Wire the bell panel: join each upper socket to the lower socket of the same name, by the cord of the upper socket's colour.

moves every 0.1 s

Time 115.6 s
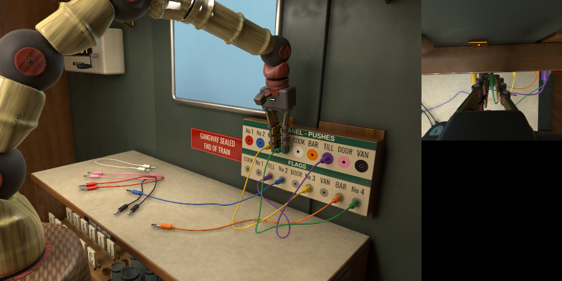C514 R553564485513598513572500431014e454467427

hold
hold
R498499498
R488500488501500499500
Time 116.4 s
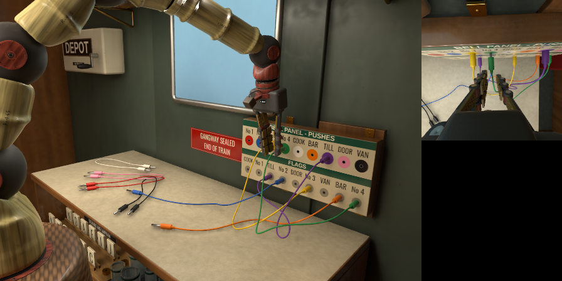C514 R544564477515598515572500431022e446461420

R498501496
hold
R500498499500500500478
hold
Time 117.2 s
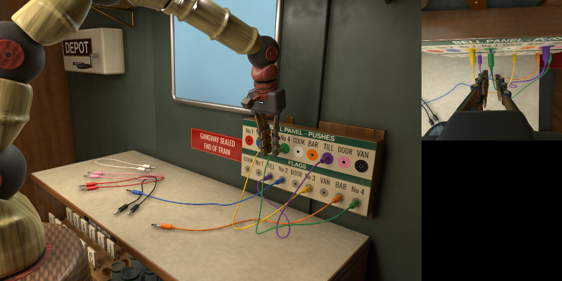C514 R544565476514598515572500431013e445461420

hold
hold
hold
hold
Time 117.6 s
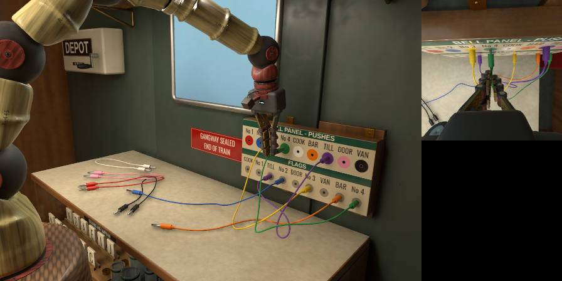C514 R544565476514598515572500431003e445461420

R500498499
R503498502
R507498506
R510498509
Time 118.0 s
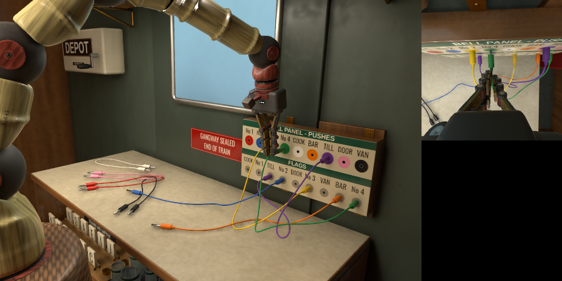C514 R544565477514598514572500431003e447461421

R512498511
R513498512
R512499512
R511498509
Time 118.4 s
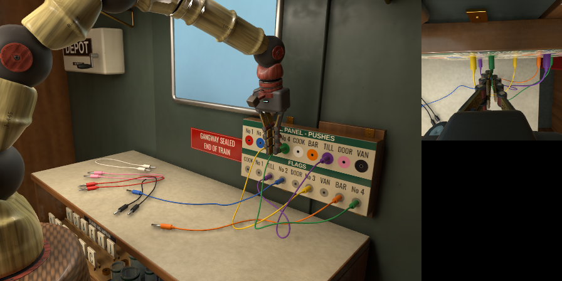C514 R547565479512598513573500431003e451464424

R509498507
R506498504
R502497500
R500497498
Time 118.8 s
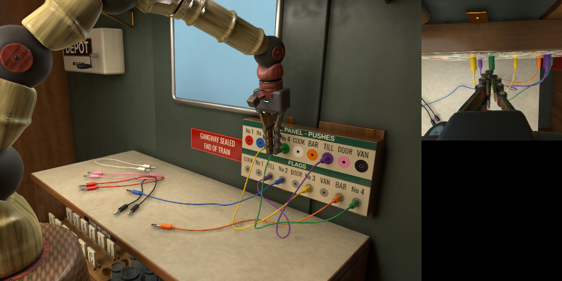C514 R547565479512598514572500431003e450464424

R500497498502501498525
hold
R501497499
hold
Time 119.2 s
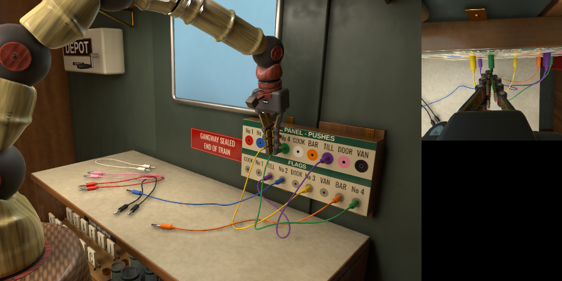C514 R547565479513598515572501431005e449463422

hold
R498498498500500499500
hold
hold
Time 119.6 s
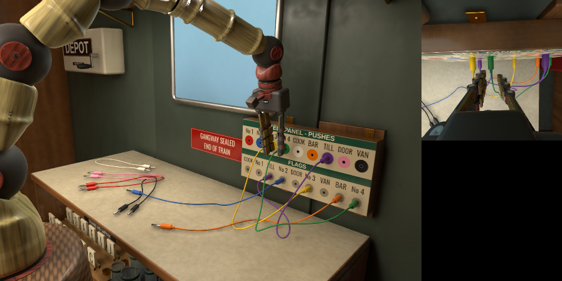C514 R547565479515598515572500431029e448462422

hold
R500499499
hold
hold
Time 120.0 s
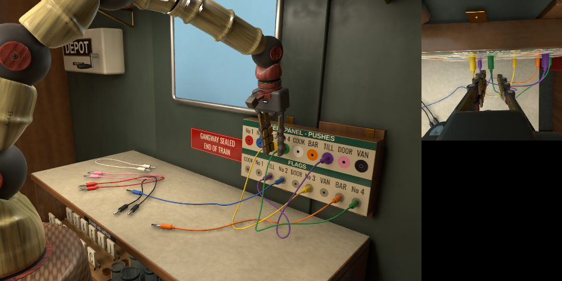C514 R547565479515598515572500431029e448462422

hold
R497493496
R495488494
R492482490
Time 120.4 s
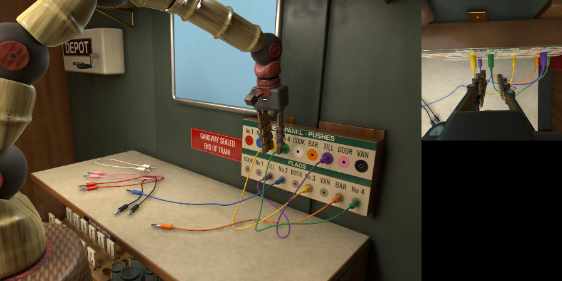C514 R546562478515598515572500431028e447461421

R487480489500499500500
R478481492500496500500
R469484499500492500500
R456490509500487500500
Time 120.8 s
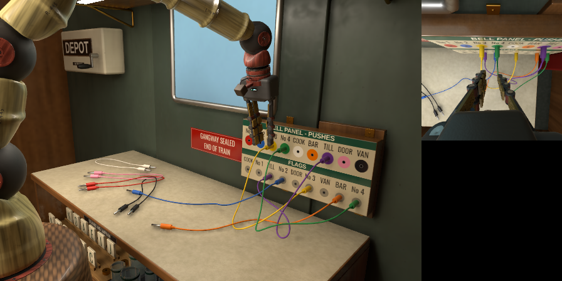C514 R536556476514598516577499436028e439456418

R447494519500482500500
R442498525500479501500
R442501528500477501500
R442505530500477501500
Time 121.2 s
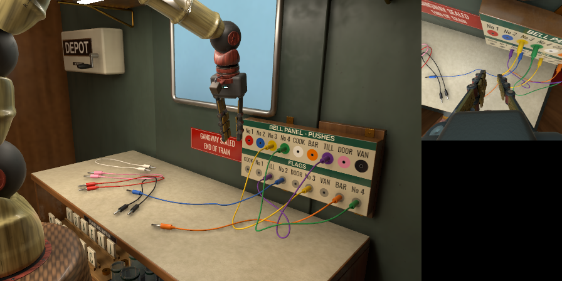C514 R514556487509598519592499461029e427452416

R443507531500477501500
R443508532500477501500
R444508532500477501500
R444509533500477501500
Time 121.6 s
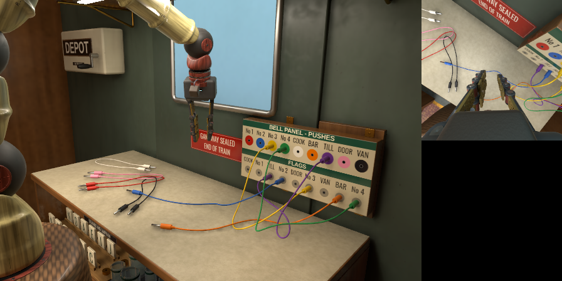C514 R491559500503598520600499491028e420451418

R444509533501477501500
R444511533501477501500
R445512533501477501500
R445512534500477501500
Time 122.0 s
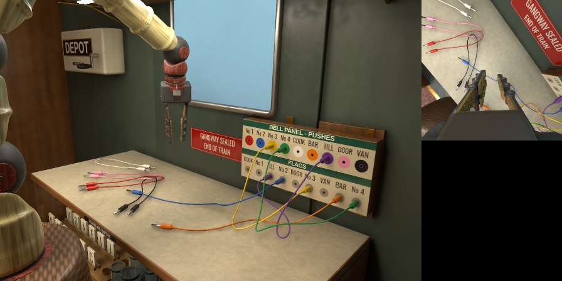C514 R469564513496598520597500523029e415451422

R445513535500477501500
R445513535501477500500
R445513534501477501500
R445513534501477501500
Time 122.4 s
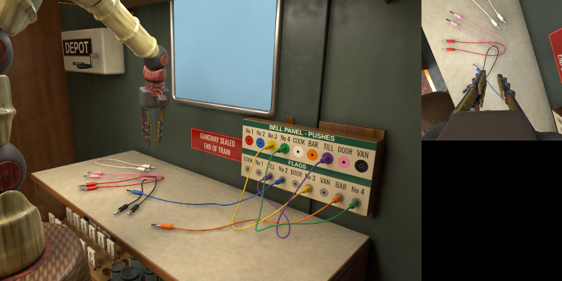C514 R447570527490598517585500552029e413453429

R446515534501477501500
R446516535501477501500
R445516535501477501500
R445516535501477501500
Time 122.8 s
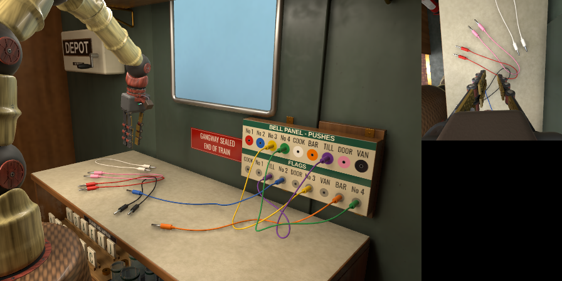C514 R426577541485598513565500576029e409458441

R445517534501478500500
R446519534501478500500
R446520534501478501500
R448522534501478501500
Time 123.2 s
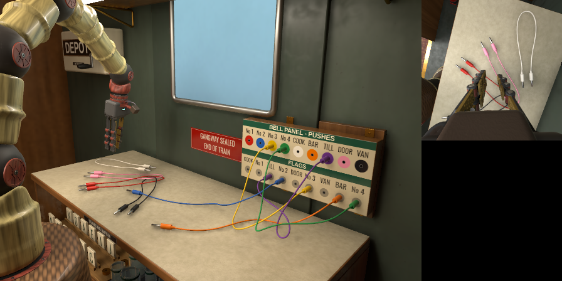C514 R404585555481598508539500592028e404466455

R450524532501479501500
R457524527501483501500
R467523521501487501500
R479519513501491500500
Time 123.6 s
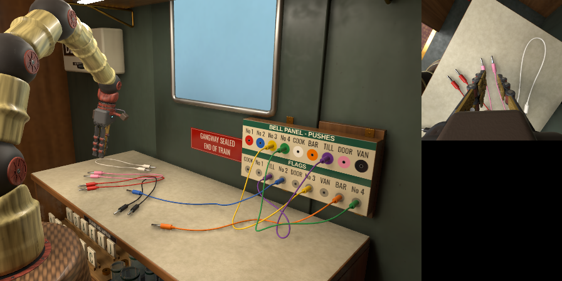C514 R389595565480598503517501598029e398476468

R488515507501495500500
R494509502
R498505500501499501500
R499502500
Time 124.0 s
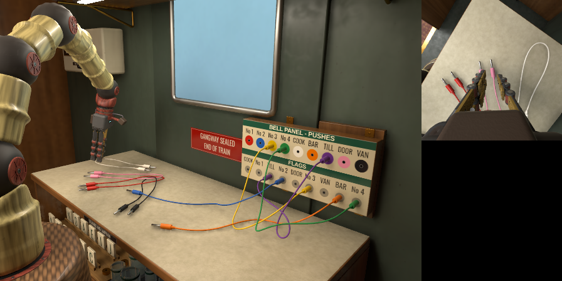C514 R386599567479598503514500599028e397479472

hold
hold
hold
hold
R501501499500496500500
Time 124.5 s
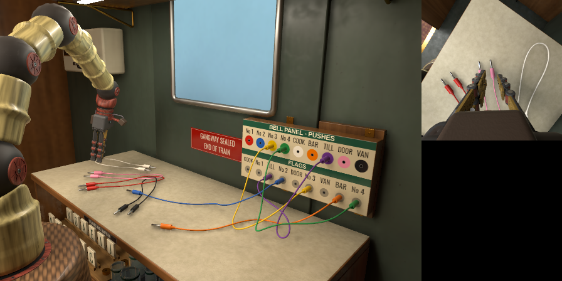C514 R386599567479598503514500599029e397479472

R502505500500493500500
R502514501500492499500
R501522500500494499500
R500526499500496500500
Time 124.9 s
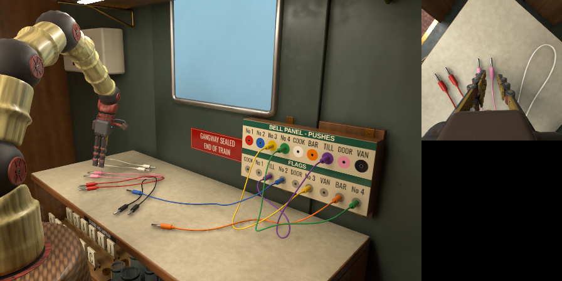C514 R387606568480598500504500600029e397483475

R500525499500498500500
R500520499
R499515499
R499508499
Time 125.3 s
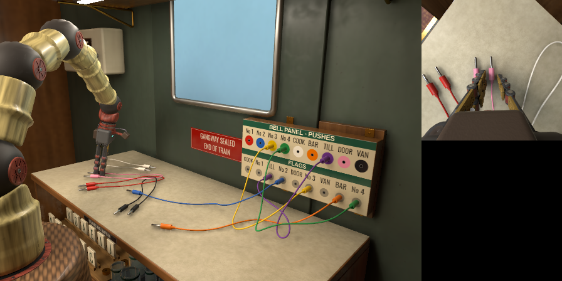C514 R387615568479598500503501600029e397488479

R500503498
R500501498
hold
R500501498500500500472
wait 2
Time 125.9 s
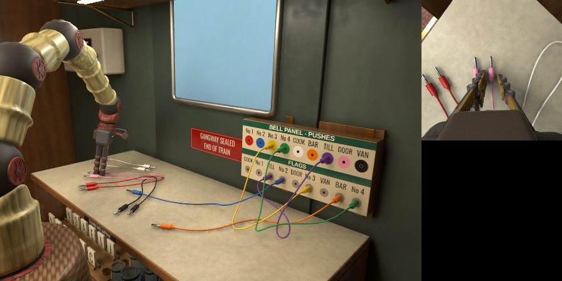C514 R387615568480598500503501600028e397489479

hold
hold
R500501499
hold
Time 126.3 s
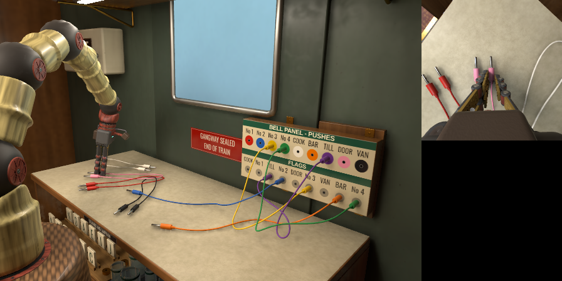C514 R387615568480598499503501600015e397489479

hold
hold
hold
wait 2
R500491498
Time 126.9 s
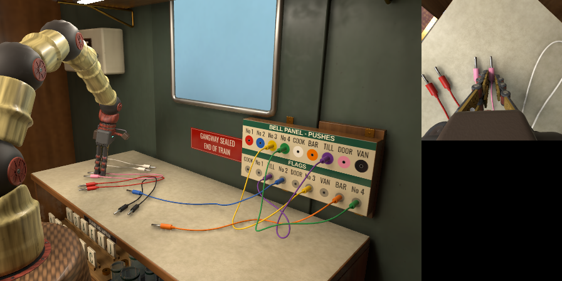C514 R387615568480598500503501600014e397489479

R502480497500501500500
R506462494500503500500
R512449490500505500500
R521442484500509500500
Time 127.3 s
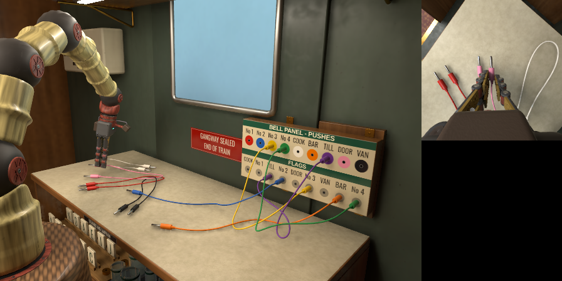C514 R390603566480598501506500600014e398481473

R530443478499513500500
R538449473499517500500
R543455470499519500500
R547462467499521500500
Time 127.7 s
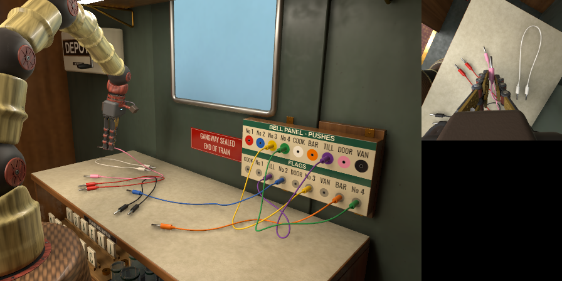C514 R404583557480598506528500596014e403468459

R550466466499521500500
R551471464499522500500
R552474464499522500500
R553478463499523500500
